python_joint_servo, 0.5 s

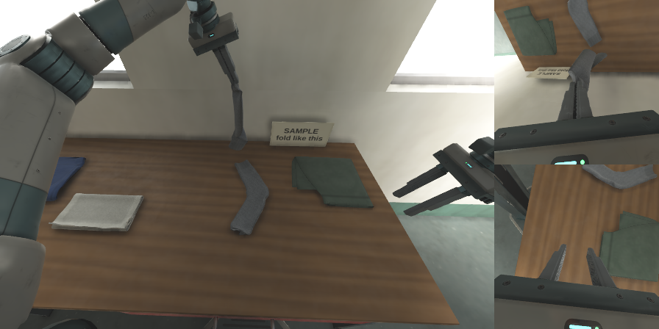R joints 94 89 -91 120 -67 80 -60, 420 -417 1020, 0 42 -91, 100 0 0, 46. L joints 101 23 -77 71 -85 86 -127, 763 67 1206, 25 -32 -91, 1 94 -33, 3. Torso joints 723. Base. Head 2 46. Camera 136 1 1449, 69 3 -72, 4 -100 0
right.servo_j([1.637, 1.555, -1.583, 2.090, -1.170, 1.395, -1.056])
right.gripper.move(0.046)
left.servo_j([1.769, 0.394, -1.336, 1.238, -1.477, 1.500, -2.223])
left.gripper.move(0.003)
torso.move(0.723)
base.move(0.000, 0.000, 0.000)
head.move(0.035, 0.803)

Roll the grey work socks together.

right.servo_j([1.637, 1.555, -1.583, 2.091, -1.170, 1.395, -1.055])
left.servo_j([1.756, 0.342, -1.318, 1.104, -1.452, 1.515, -2.511])
left.gripper.move(0.000)
head.move(0.038, 0.804)
